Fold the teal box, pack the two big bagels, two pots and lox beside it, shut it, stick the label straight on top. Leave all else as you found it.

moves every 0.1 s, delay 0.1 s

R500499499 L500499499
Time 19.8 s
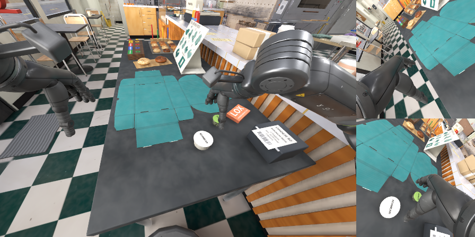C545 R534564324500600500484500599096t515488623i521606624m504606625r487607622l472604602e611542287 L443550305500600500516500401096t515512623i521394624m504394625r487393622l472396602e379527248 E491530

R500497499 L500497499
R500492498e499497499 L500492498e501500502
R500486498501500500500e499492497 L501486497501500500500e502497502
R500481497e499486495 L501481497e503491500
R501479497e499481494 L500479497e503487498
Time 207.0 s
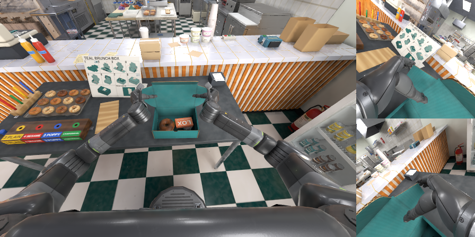C551 R534607384460543581590500544096t515487623i520608623m504606625r488607622l472603603e593602289 L458607383536542583592500460096t515512623i521392623m504394626r488393622l472396602e407605281 E499551

R486501466501496500500i501495502 L515500467500505500500
R482501466500491500500i501492503e509504490 L519501466500509500500i501508503
R479501468499485500500i501490504m500498500e515498491 L523500469499515501500i501510504
R479501472497480499500i501489504e521492491 L523501472498520502500i501510504
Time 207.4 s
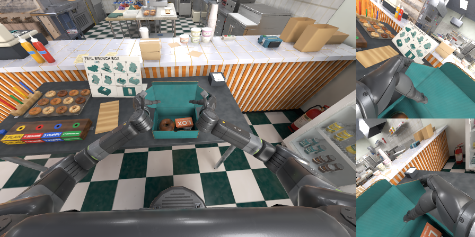C551 R529607371455542579587500550096t515488623i521611622m504607625r488607622l472603603e597603285 L463608371542542580589500454096t515513623i521390622m504394626r488393622l472396602e403607276 E499551

R480500478495474497500i500491503e527484492 L522500478496526503500i500508503
R483500483495472495500i500493502e529478495 L518500483494528504500i500507502
R490499489497481496500 L511498490496520503500i500504501
R496499495498492499500i500496501
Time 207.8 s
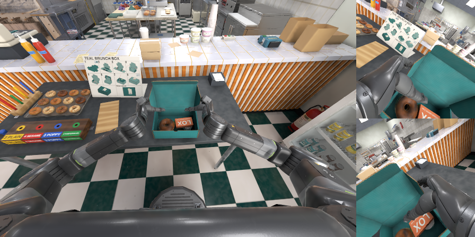C551 R521608362435549558566499575096t515488623i521604625m504606625r488607622l472603603e606597283 L472608362563549560569500427096t515512623i521397625m504394626r488393622l472396602e393600274 E499551

R498498498499498500500i500496501 Li500502501
Ri500495501
R500499499i500495501 Li501501500
Ri500494502
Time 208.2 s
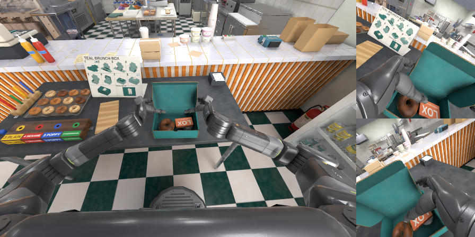C551 R520608361433550555563500577096t515487623i521602625m504606625r488607622l472603603e607596283 L473608361566549557566500425096t515512623i521396625m504394626r488393622l472396602e393599273 E499551

Ri500494502 L500499499
Ri500492502 Li501500500
R503499498t500503501i500495502m500496500r500496500l500497502 L496499497t500491502i501504502m500503500r500503500l500502501
R518499493t500509501i500500501m500491500r500491500l500493504 L482499492t500486502m500508500r500509500l500506503
